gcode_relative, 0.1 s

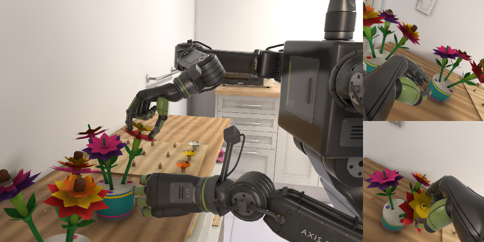R 481 -26 202, 35 16 -92, 92 -26 31, 25, tips 14 17 124, 15 72 125, 7 43 70, -10 41 63, -21 40 57. L 448 142 130, 30 -87 -40, -95 -25 -16, 11, tips 15 -34 124, 21 -60 125, 4 -60 125, -12 -60 122, -28 -62 109. Base. Camera 442 786 419, -7 -97 -23, -100 7 1

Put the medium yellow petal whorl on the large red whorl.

T1 G91 G1 X0.0 Y0.0 Z0.0 A0.0 B0.0 C0.0 S24.2
T1 M100 (thumb) 0.1 -2.2 0.1
T2 G91 G1 X0.0 Y0.0 Z0.0 A0.0 B0.0 C0.0 S10.9
